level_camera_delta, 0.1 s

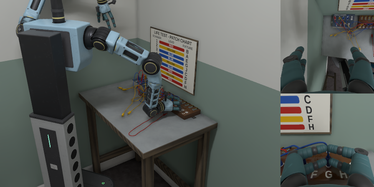R 229 779 1519, 84 4 54, 54 0 -84, 0, tips 19 -7 107, 19 6 107, -19 11 109, -19 -9 107. L -218 354 1786, 9 96 27, 59 17 -79, 112, tips 19 66 131, 19 -66 131, -19 -66 131, -19 66 131. Base. Camera 853, -1 43 90, 100 2 0

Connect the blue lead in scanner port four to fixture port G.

R447470501506500506528t500486501i500518502m500514500r500486502 L498499500500500500500 B500500500
